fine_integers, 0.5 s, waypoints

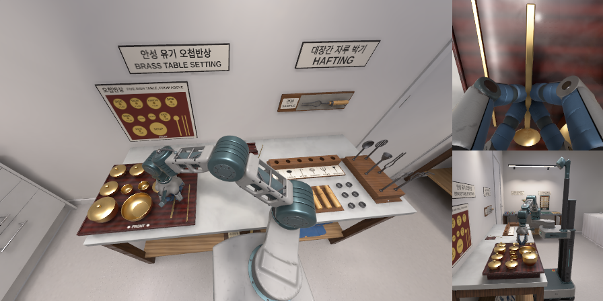R 387 368 102, 3 -1 -100, 71 70 2, 9, tips 0 -13 156, 15 0 156, 0 15 157, -14 0 156. Base. Camera 19 156 782, 69 -6 -72, -9 -100 0
38734,36826,10182,12042,28640,77,865,0,-1314,15585,1528,0,15603,0,1451,15684,-1381,0,15645,0,0,0

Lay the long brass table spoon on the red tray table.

37717,38097,8413,12052,28672,150,461,0,-1377,15593,1689,0,15610,0,1511,15689,-1441,0,15650,0,0,-1
